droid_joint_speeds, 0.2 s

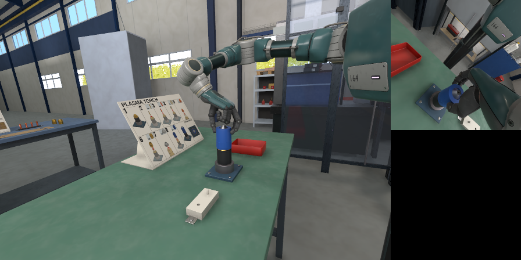R joints 98 32 -109 91 129 -93 -119, 441 -86 1019, 0 -1 -100, -99 13 0, 45, tips 15 17 124, 24 75 125, 6 77 125, -10 40 59, -21 40 54. Torso joints 762. Base. Camera 395 531 1176, 22 -94 -24, -97 -21 -6

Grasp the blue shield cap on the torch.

[0.07, 0.55, -0.07, 0.34, 0.26, 1.01, 1.41, 0.69, -0.003, -0.055, 0.013, 0.005, 0.026, 0.003, 0.000, 0.024, 0.003, 0.000, 0.002, -0.007, -0.001, 0.004, -0.006, 0.001, 0.000, 0.000, 0.00]
